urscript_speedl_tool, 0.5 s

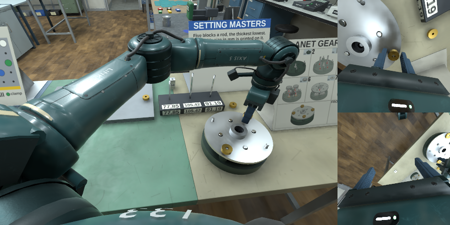R 430 111 74, 0 100 0, -86 0 51, 110. L 259 367 377, 0 100 2, 56 -2 83, 38. Base. Head 30 43. Camera 445, 0 69 73, 100 0 0

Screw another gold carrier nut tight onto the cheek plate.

speedl(in_tool([0.000, 0.000, 0.000, 0.00, 0.00, 0.00]), a=5) # right
rq_move(0) # right
speedl(in_tool([0.000, 0.001, 0.001, -0.01, 0.00, 1.03]), a=5) # left
rq_move(213) # left
set_base([0.000, 0.000, 0.000])
set_head([0.00, 0.00])
